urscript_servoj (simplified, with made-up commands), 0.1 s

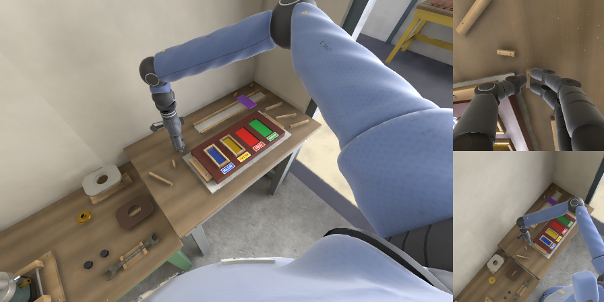R joints 92 11 -110 92 -72 7 161, 710 68 43, -12 -2 -99, 98 16 -12, 5, tips 0 -14 176, 15 13 178, -15 14 178. Torso joints 798. Base. Head -13 53. Camera 131 -20 744, 58 -13 -80, -23 -97 0
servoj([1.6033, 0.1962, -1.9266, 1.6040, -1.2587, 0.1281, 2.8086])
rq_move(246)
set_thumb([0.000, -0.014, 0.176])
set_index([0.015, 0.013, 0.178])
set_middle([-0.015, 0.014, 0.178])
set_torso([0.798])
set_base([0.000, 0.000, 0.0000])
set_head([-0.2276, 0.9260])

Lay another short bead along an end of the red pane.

servoj([1.6825, 0.2145, -1.9611, 1.6555, -1.2323, 0.1880, 2.8265])
rq_move(255)
set_thumb([0.000, -0.005, 0.172])
set_index([0.015, 0.007, 0.176])
set_middle([-0.015, 0.009, 0.175])
set_base([0.000, 0.000, 0.0003])
set_head([-0.2282, 0.9236])
